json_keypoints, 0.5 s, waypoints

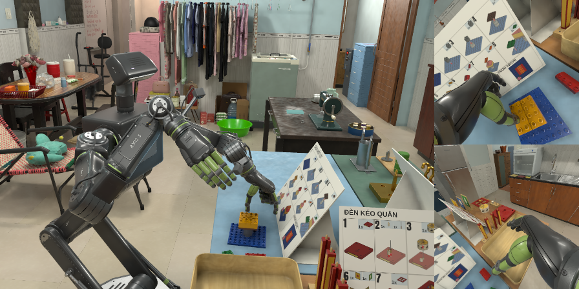R 528 -296 352, 50 41 -76, 64 -77 0, 96, tips 15 -12 123, 21 106 124, 4 106 125, -13 107 122, -28 104 102. L 566 -10 99, 1 -6 -100, -97 -25 1, 54, tips 15 0 124, 15 -94 125, 6 -43 74, -10 -40 65, -21 -39 59. Base. Camera 850 -1145 739, -35 88 -33, 92 38 3
{"right": {"points": [468.8, -345.2, 443.5, 491.2, -251.2, 351.7, 565.7, -340.1, 352.2], "thumb": [15.0, -12.1, 123.1], "index": [21.1, 105.7, 124.2], "middle": [4.0, 106.3, 125.3], "ring": [-12.5, 106.7, 121.6], "little": [-28.1, 104.4, 102.2]}, "left": {"points": [565.7, -3.1, 218.9, 530.6, -19.2, 99.5, 602.0, -0.5, 98.8], "thumb": [15.3, 0.3, 124.5], "index": [15.1, -93.9, 125.4], "middle": [6.1, -43.2, 73.5], "ring": [-10.0, -40.4, 65.2], "little": [-21.2, -39.3, 59.0]}, "base": [0.0, 0.0, 0.000]}

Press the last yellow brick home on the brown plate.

{"right": {"points": [468.3, -344.9, 443.7, 490.7, -250.9, 351.9, 565.3, -339.8, 352.5], "thumb": [14.9, -12.0, 123.1]}, "left": {"points": [575.0, -7.0, 216.8, 539.5, -17.1, 96.8, 610.6, 1.6, 96.7], "thumb": [15.4, 0.0, 124.5], "index": [15.1, -94.4, 125.4], "middle": [6.1, -43.2, 74.5], "ring": [-10.0, -39.8, 66.4], "little": [-20.9, -39.5, 59.3]}, "base": [0.2, 0.0, 0.000]}
